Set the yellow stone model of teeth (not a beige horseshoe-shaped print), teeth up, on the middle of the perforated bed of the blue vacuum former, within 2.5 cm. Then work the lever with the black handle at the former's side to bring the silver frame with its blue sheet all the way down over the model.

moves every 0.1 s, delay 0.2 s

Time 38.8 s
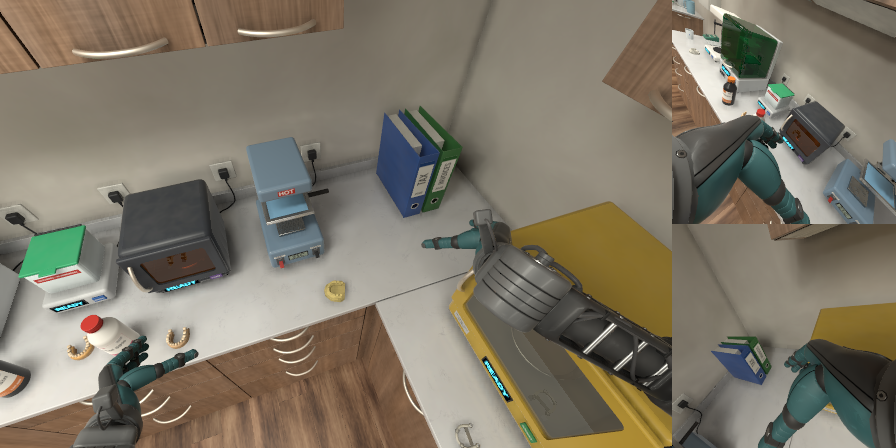C552 R554613332459569560589513545096t515488623i521606624m504606625r487607622e626614258 L422641290532558575594476477096t515512623i521394624m504394625r487393622e423646165

hold
B500500503
B500500512
B500500525
B500500538
B500500548
B500500557
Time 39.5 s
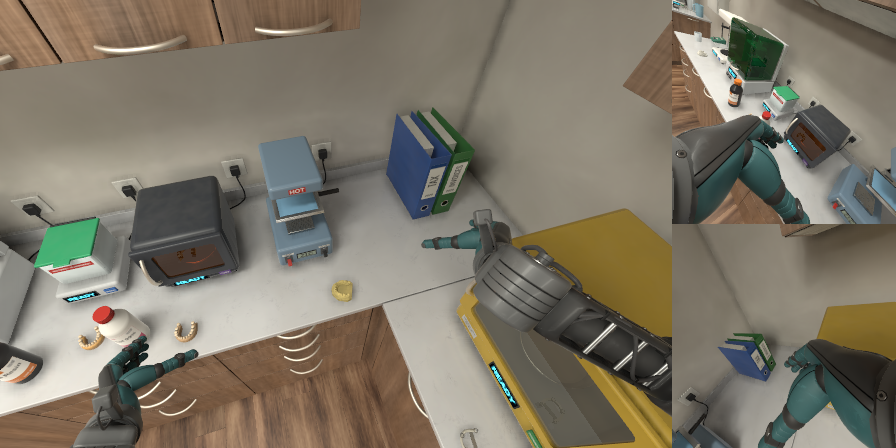C552 R554613332459569560589513545096t515488623i521606624m504606625r487607622e627614257 L422641290532558575594476477096t515512623i521394624m504394625r487393622e422646166

B500500565
B500500572
B500500576
B500500577
B500500577
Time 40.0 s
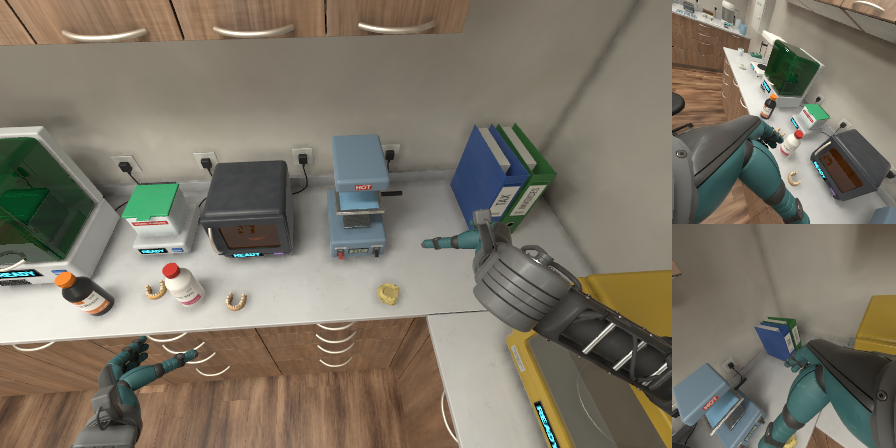C552 R554613332460569560589513544096t515488623i521606624m504606625r487607622e628614255 L422641290533558575594476477096t515512623i521394624m504394625r487393622e422646167

B500500575
B500500570
B500500564
B500500556
B500500546
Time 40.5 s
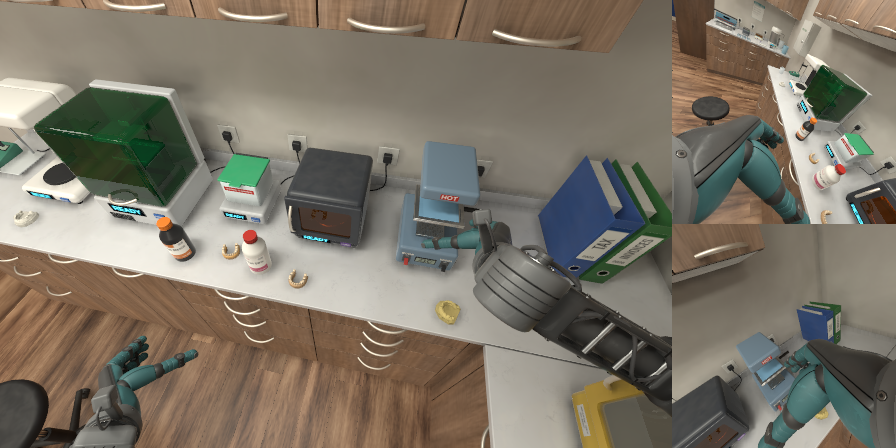C552 R554613332460569560589513544096t515488623i521606624m504606625r487607622e627614256 L422641290533557575594476477096t515512623i521394624m504394625r487393622e422646167

B500500535
B500500523
B500500511
hold
hold
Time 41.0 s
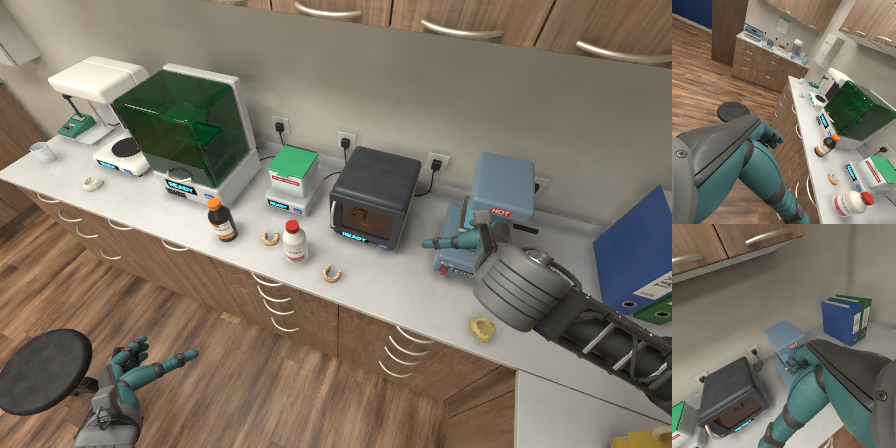C552 R554613332460569560589513544096t515488623i521606624m504606625r487607622e626614258 L422641290533557575594476477096t515512623i521394624m504394625r487393622e423646165

hold
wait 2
R500502500 L500502500
R500506500e500506500 L500506500e500506500
R500511500e500511501 L500511500e500512500
R500515500e500516501 L500515500e500517501
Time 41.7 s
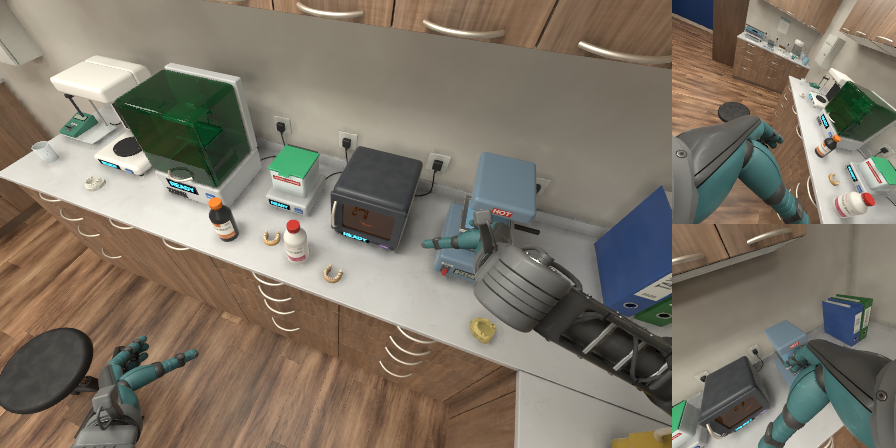C552 R554613332459569560589513545096t515488623i521606624m504606625r487607622e626614258 L422641290532558575594477477096t515512623i521394624m504394625r487393622e423646164

R500518500e500519500 L500518500e500519500
R500523500e500522499 L500523500e500520499
R500527500e501522497 L500527500e501521497
R500525500e501522498 L500525500e501521498
R500521500e500521500 L500521500e501521500
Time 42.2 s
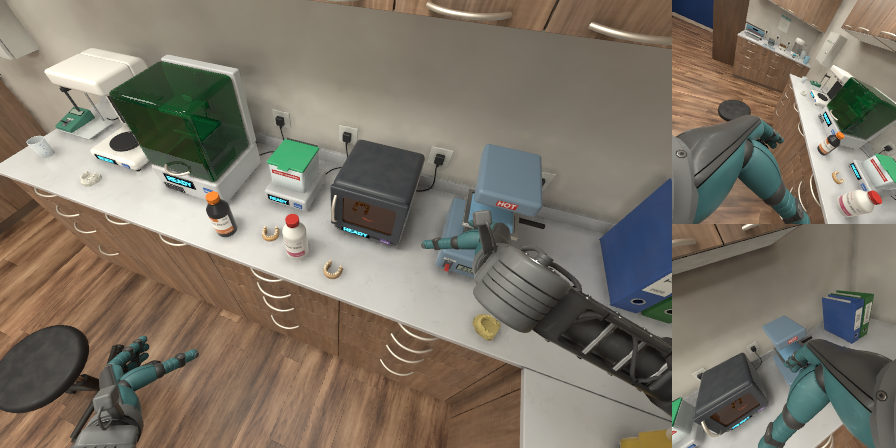C552 R554614332459569560589513545096t515488623i521606624m504606625r487607622e626614258 L422642290532557575594476477096t515512623i521394624m504394625r487393622e423646164

R500519500e500521500 L500519500e500521500
R500520500e500521500 L500520500e500521500
R500522500e500521500 L500522499e500521499
R500520500e500521500 L500521500e500521500
R500521500e500521500 L500521500e500521500
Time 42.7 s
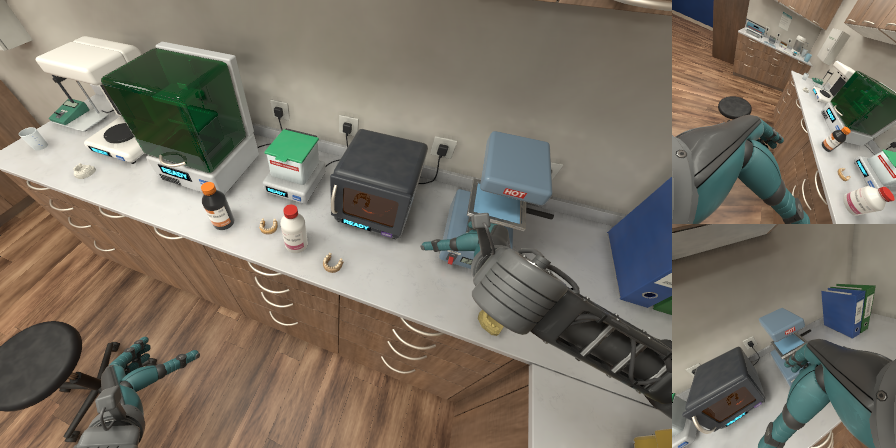C552 R554615332459569560589513545096t515488623i521606624m504606625r487607622e626614257 L422642290532558575594476477096t515512623i521394624m504394625r487393622e423646164

R500520500e500521500 L500520500e500521501
R500521500e500521500 L500521500e500521500
R500520500e500520500 L500520500e500521500
R500521500e500520500 L500521500e500521500
R500521500e500521500 L500521500e500521500
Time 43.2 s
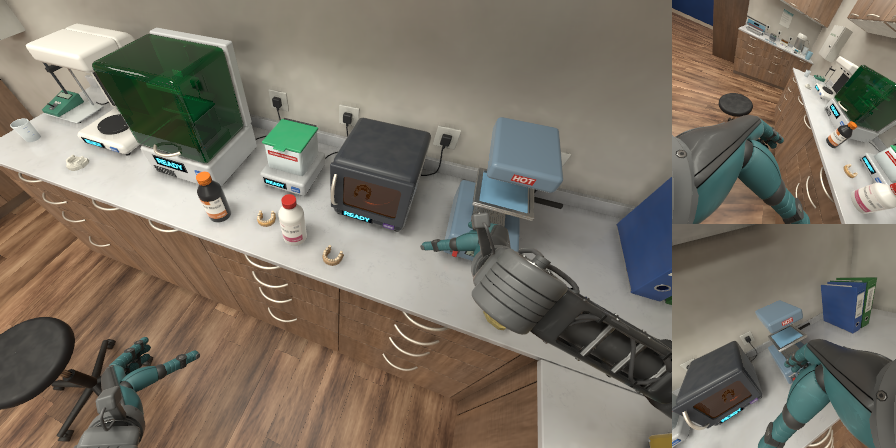C552 R554615332459569560589513545096t515488623i521606624m504606625r487607622e626614257 L422643290532558575594476477096t515512623i521394624m504394625r487393622e423646164

R500520500e500521500 L500520500e499521500
R500520500e500521500 L500520500e499521500
R500521500e500521500 L500521500e500521500
R500521500e500521500 L500521500e500521500
R500521500e500521500 L500521500e500521500
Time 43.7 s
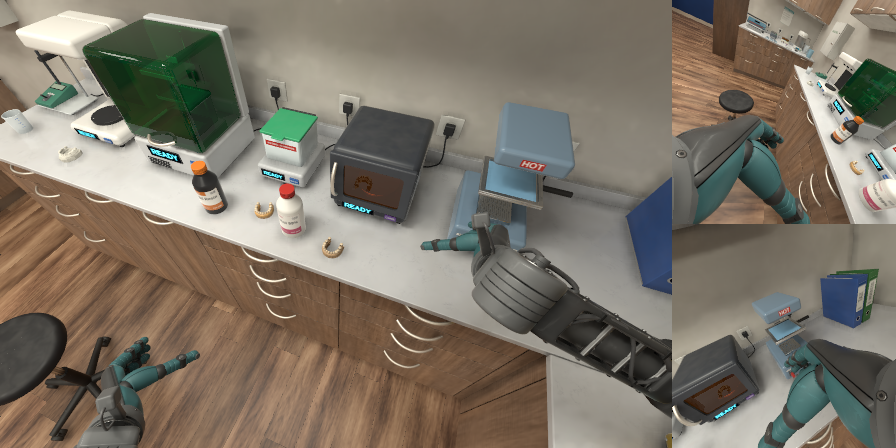C552 R554614332459569560589513545096t515488623i521606624m504606625r487607622e626614258 L422642290532557575594476477096t515512623i521394624m504394625r487393622e423646164

R500521500e500521500 L500521500e500521500
R500521500e500521500 L500521500e500521500
R500520500e500521500 L500520500e500521500
R500518500e500520501 L500518500e500521501
R500515500e499519503 L500515500e498521503
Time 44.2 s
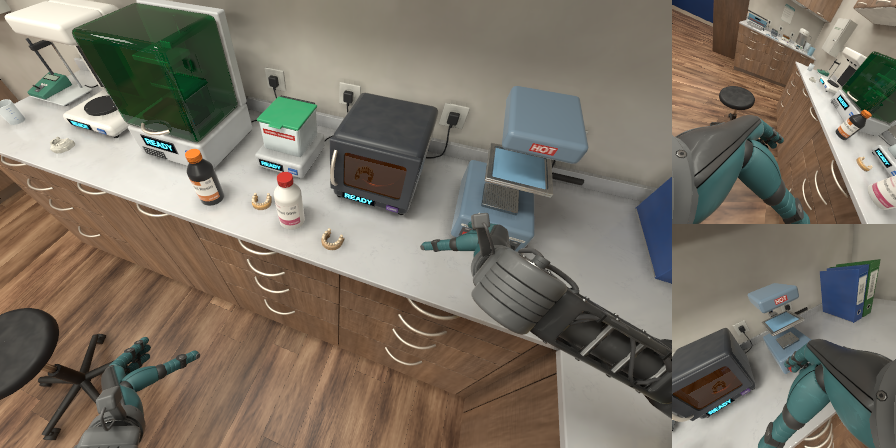C552 R554615332459569560589513545096t515488623i521606624m504606625r487607622e626614258 L422643290532558575594476477096t515512623i521394624m504394625r487393622e423646164

R500510500e499515502 L500510500e498516503
R500505500 L500505500e499507501
hold
hold
hold
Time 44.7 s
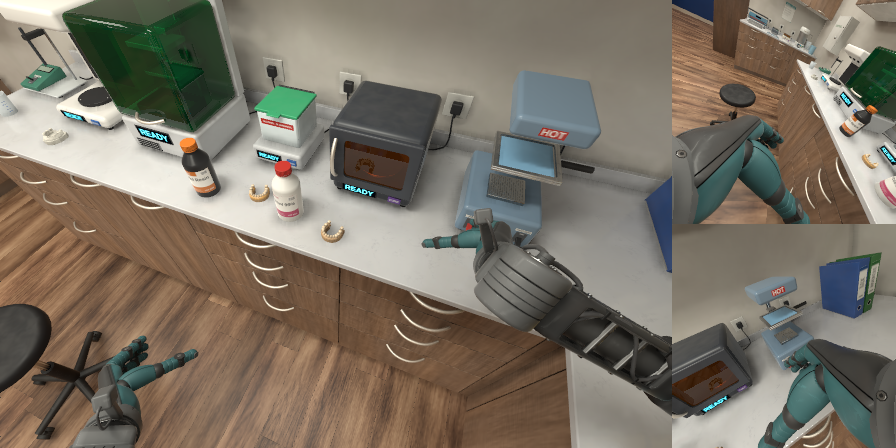C552 R554612332459569560589513545096t515488623i521606624m504606625r487607622e626614258 L422640290532558575595476477096t515512623i521394624m504394625r487393622e423646165

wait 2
Rr500498500
Ri501500500m501500500r500475500
Ri502500500m502500500r501445484
Rr502440459
Ri502500500r503460446
Rr502487463
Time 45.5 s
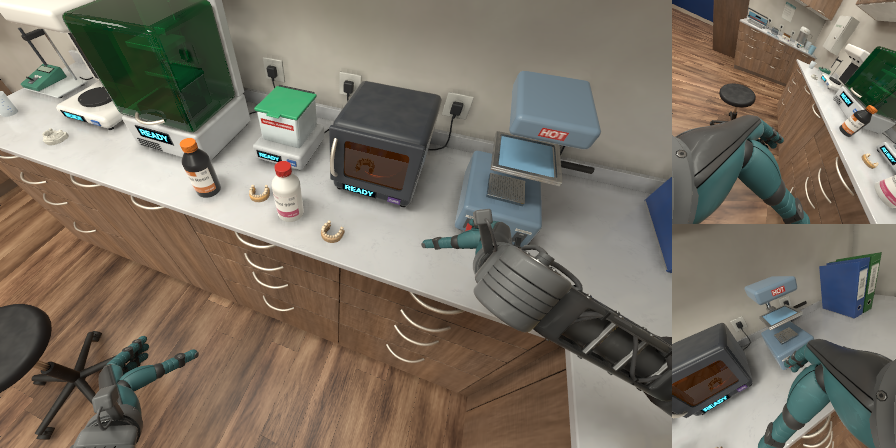C552 R554613332459569560589513545096t515488623i522605624m505606625r488580621e626614258 L422641290532558575594476477096t515512623i521394624m504394625r487393622e423646165

Rr501498483
Rr500500495
hold
R499502501499499500500r500500498
R495506502498496501500e498505497
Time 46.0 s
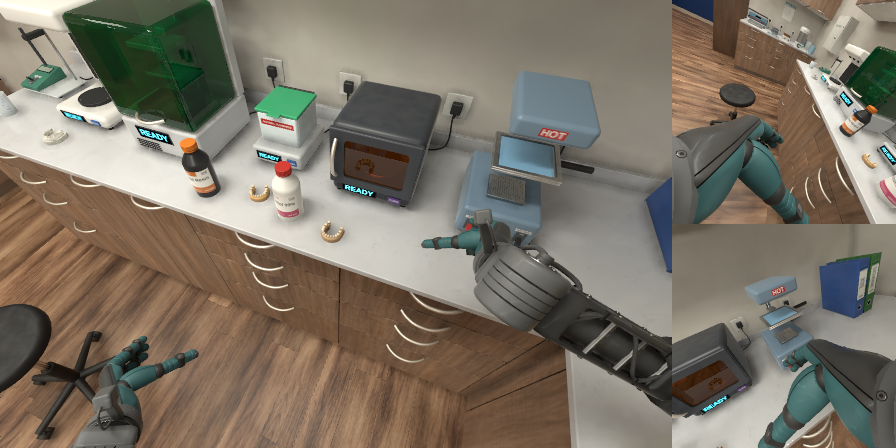C552 R554613332459569560589513545096t515488623i524605624m506606625r490540568e626614258 L422641290532558575594476477096t515512623i521394624m504394625r487393622e423646165

R491511504496492502500e496511493
R488517505495488503500e495516488
R486520506494485505500e493520484
R486523507495482506500e491523479
R488525508497481508500e490525473
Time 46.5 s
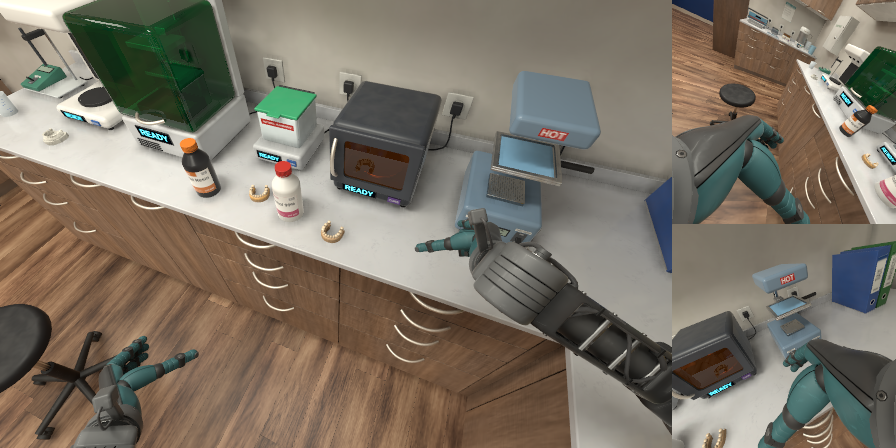C552 R550617333451570552583518553096t515488623i524605624m506606625r490540566e624618256 L422641290532558575594476477096t515512623i521394624m504394625r487393622e423646164

R494527508499482510500e489526466
R502528508501484512500e488526460
R513528509505487512500e487524454
R526529509509491512500e486522449
R541531506512497510500e485518445
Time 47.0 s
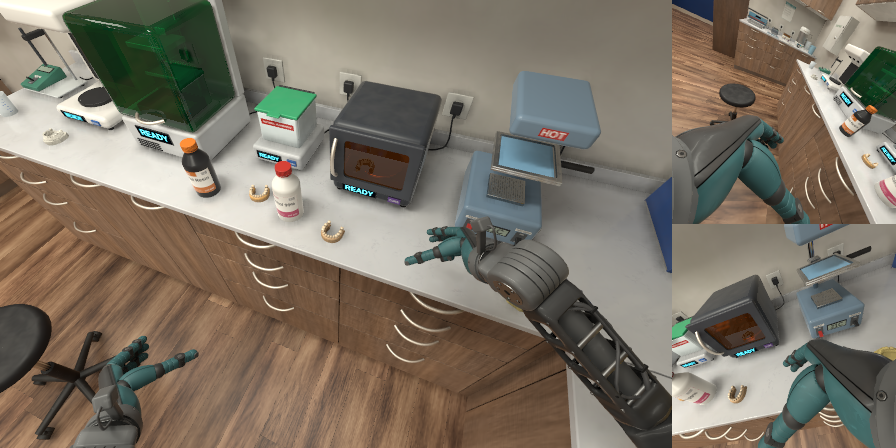C552 R545631336427563528557533576096t515488623i524605624m506606625r490540566e619631240 L422641290532558575594476477096t515512623i521394624m504394625r487393622e423646165

R555534502514504507500e484513443
R568535497515509503500e484507443
R579536489514513498500e484502445
R586536480513517494500e484498447
R587533472511519492500e484495452
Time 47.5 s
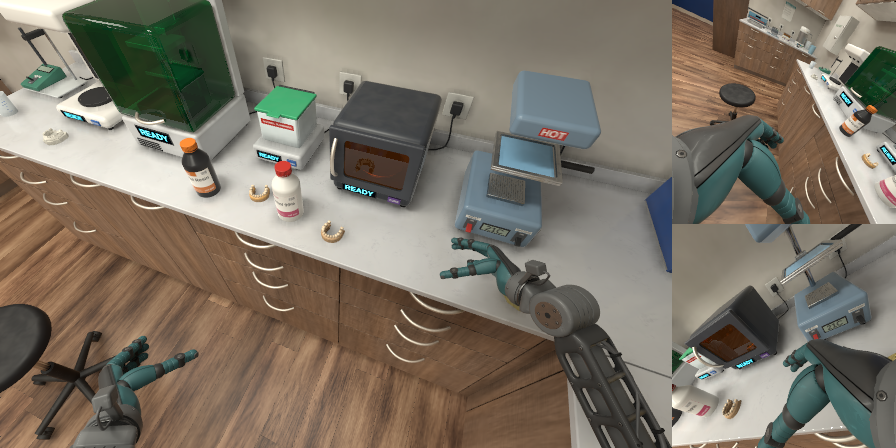C552 R569647339419544538551523583096t515488623i524605624m506606625r490540566e611639212 L422641290533558575594476477096t515512623i521394624m504394625r487393622e423646165

R582529467508519490500e484493458
R573524465506517488500e485492466
R561518466504515489500e487492473
R546512472502512491500e490494480
R529507481500508494500e493497488
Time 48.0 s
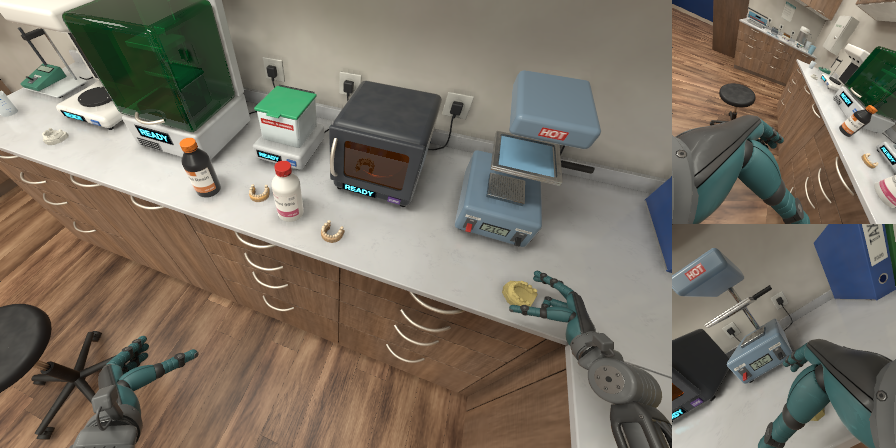C552 R614664324443546568576498565096t515488623i524605624m506606625r490540566e604636188 L422641290533558575594476477096t515512623i521394624m504394625r487393622e423646165

R513503492e496500495
Re497501500
hold
hold
R499501501
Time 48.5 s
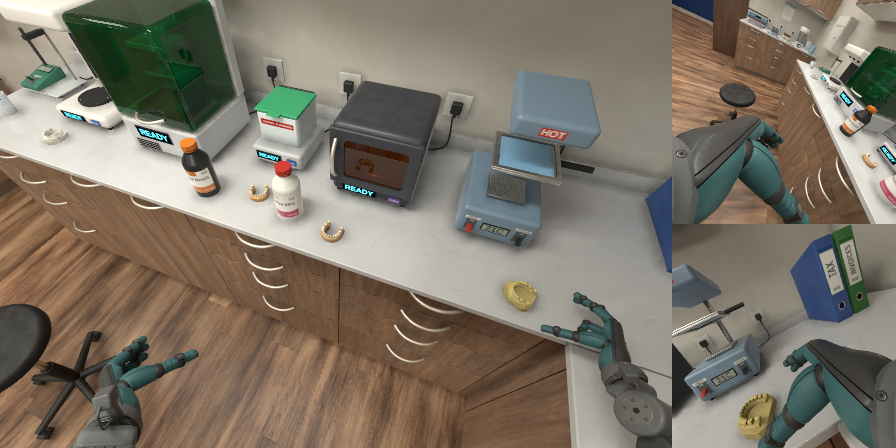C552 R629667316456550575583490555096t515488623i524605624m506606625r490540566e601634181 L422641290532558575594476477096t515512623i521394624m504394625r487393622e423646165

R496505506
R492510512
R488515518
R485517521
R485516521
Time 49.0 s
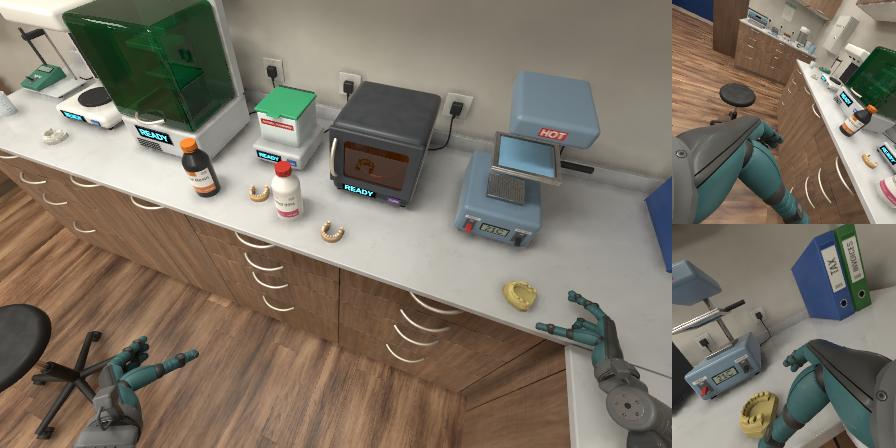C552 R627670318456550575583490555096t515488623i524605624m506606625r490540566e600636184 L422641290532558575594476477096t515512623i521394624m504394625r487393622e423646164

R486514520
R488511519
R489508517
R491506514
R492504511
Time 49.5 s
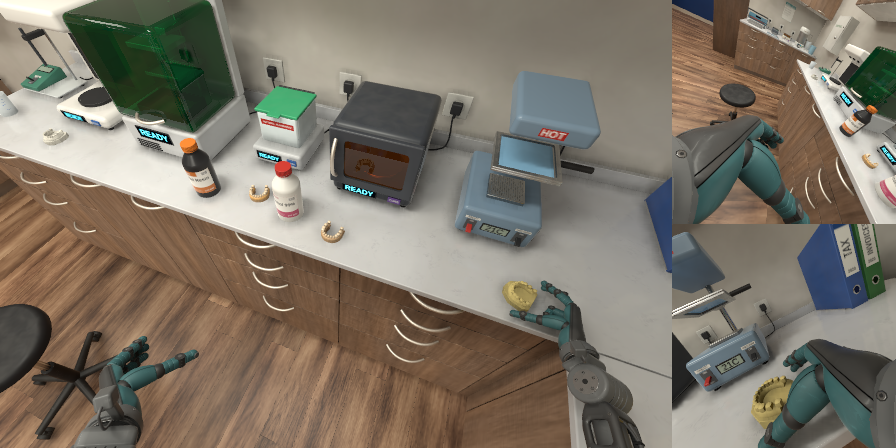C552 R620678329456550575583490555096t515488623i524605624m506606625r490540566e593644195 L422641290532558575595476477096t515512623i521394624m504394625r487393622e423646164

R496502506
R499500502
L500500500
hold
Rt500505501i500493501m500494500
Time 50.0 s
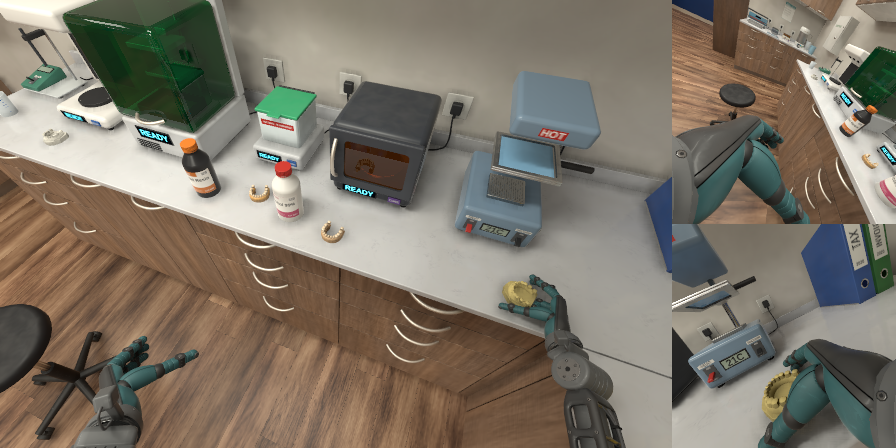C552 R617680334456550575583490555096t515488623i524605624m506606625r490540566e589646200 L422641290532558575594476477096t515512623i521394624m504394625r487393622e423646164

Rt500512501i500485501m500488500
Rt500512501i500486501m500488500
Rt500513500i500489500m500488500
Rt500512500i500489500m500488500
Rt500513500i500489500m500488500
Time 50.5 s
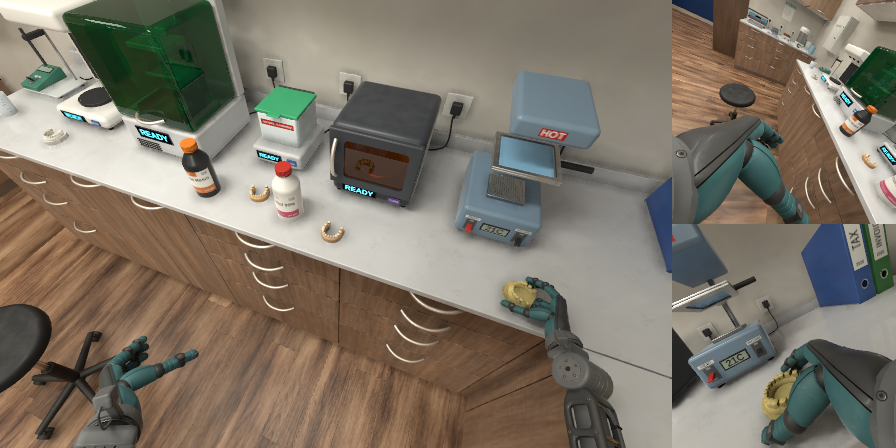C552 R617680334456550575583490555078t515499624i524591626m506595625r490540566e589646200 L422641290532558575594476477096t515512623i521394624m504394625r487393622e423646165

Rt500501500i500489500m500496500
Rt500508501i500501500
Rt501521499i499497500m500492499r500500498
Rt502534496i499492499m500487498r500500497
Rt501533495i499487498m500484497
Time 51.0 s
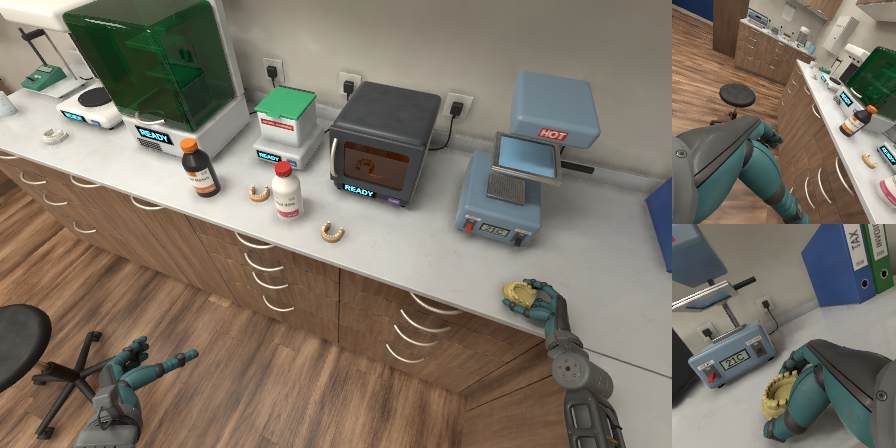C552 R617680334456550575583490555066t515505624i524582626m506588626r490540566e589646200 L422641290532558575594476477096t515512623i521394624m504394625r487393622e423646165

R500500500i499485498m500482497r500500497
R500499500t501530494i499484498m500480496r500500497
R500492500
R500482500r500500497
R499471501
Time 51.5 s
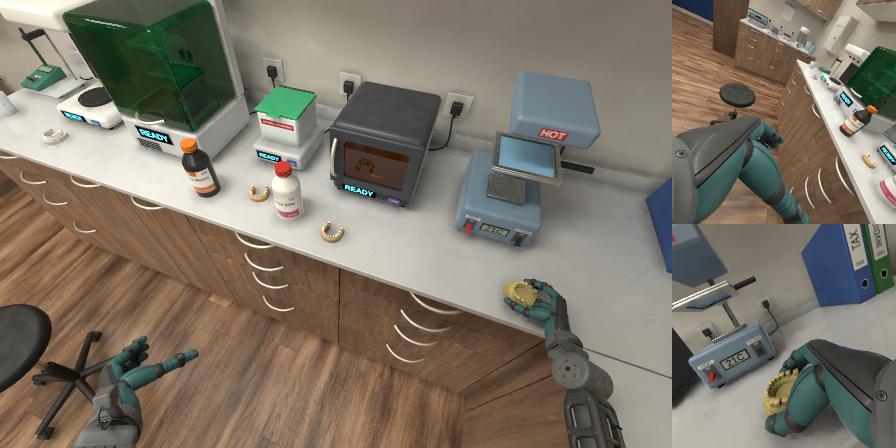C552 R617679334456550575583490555061t515509624i524582625m506589625r490540561e589646200 L422641290532558575594476477096t515512623i521394624m504394625r487393622e423646165

R498463502t502532495i499485498r500501497
R499458508e498503506
R500457516501501500500e515500511
R504463528m499481497r500501499e530497521
R507471536e530496531
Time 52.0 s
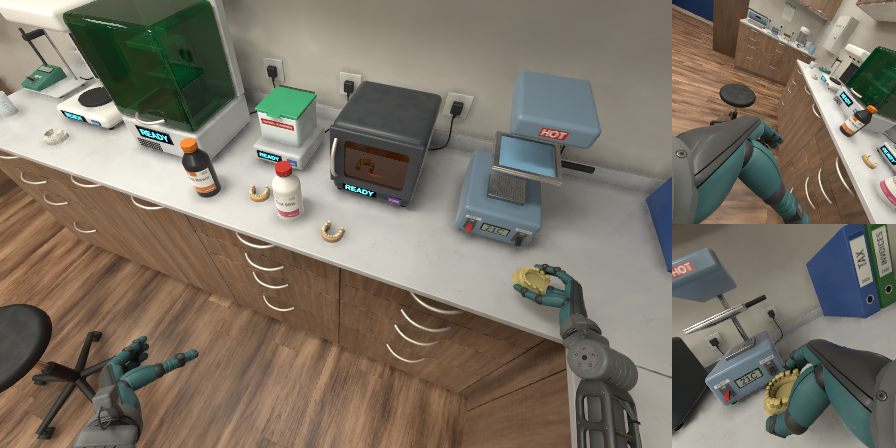C552 R616661336456550575583490555061t515509624i524582625m506588625r490541557e585648201 L422641290532558575594476477096t515512623i521394624m504394625r487393622e423646165

R508477537e520498536
R506482532r499501499e511500534
R504488523e506500526
R504491515e503499517
R502496508e501499509
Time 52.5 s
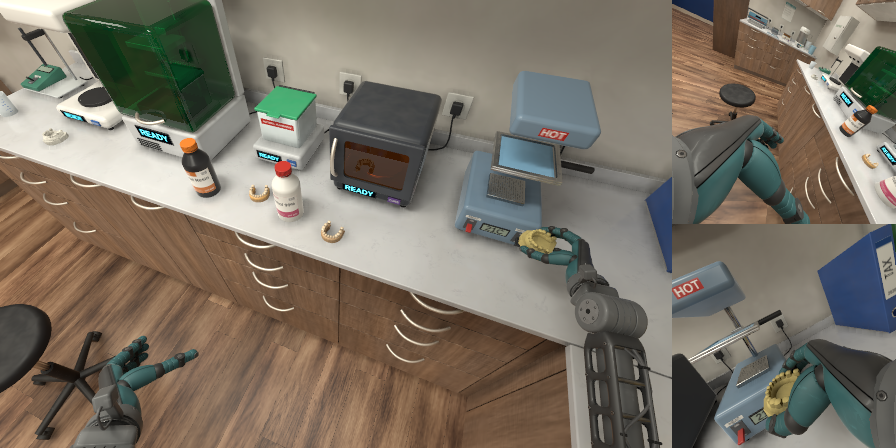C552 R619648354456549575583490555061t515509624i524582625m506588625r490542556e597647216 L422641290532558575594476477096t515512623i521394624m504394625r487393622e423646165

Re500500503
hold
hold
R500499509
R500499520
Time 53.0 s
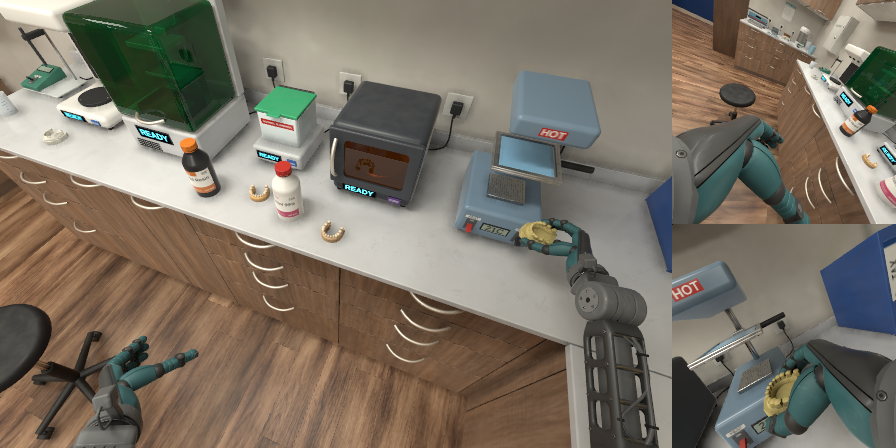C552 R620646357457549575583490555061t515509624i524582625m506588625r489543556e598647221 L422641290532558575594476477096t515512623i521394624m504394625r487393622e423646165

R500499530
R500500535
R500500537
R500500537499501499500
R500499537
